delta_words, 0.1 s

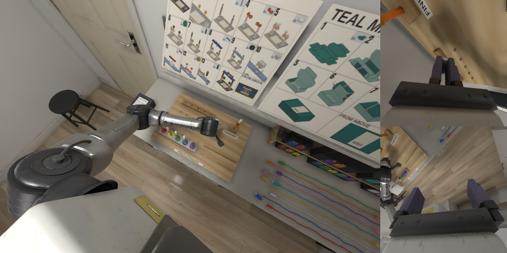R 348 217 -143, 0 100 0, 50 0 -87, 94. L 126 678 269, 24 89 40, -92 34 -21, 12. Base. Head 37 69. Camera 813, 0 93 36, 100 0 0

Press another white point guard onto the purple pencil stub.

R right 0 L left 13 up 24 near 17 tipaway 3 ccw 17 tipright 13 close 12 B500500500
